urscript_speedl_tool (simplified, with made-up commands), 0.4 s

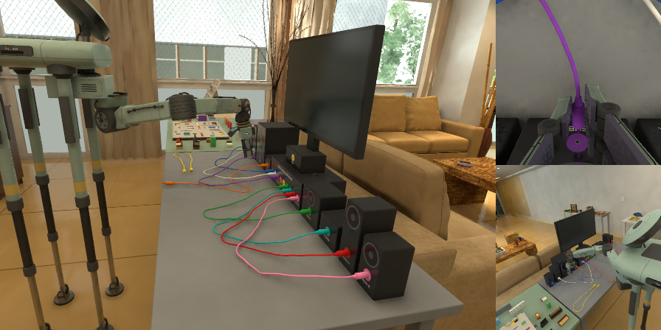R 20 428 1451, 19 98 5, -23 0 97, 13. Base. Camera 487, 1 32 95, 100 -4 0

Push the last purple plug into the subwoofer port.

speedl(in_tool([-0.028, -0.004, 0.005, 0.02, 0.02, 0.02]), a=5)
rq_move(255)
set_base([0.000, 0.000, 0.000])
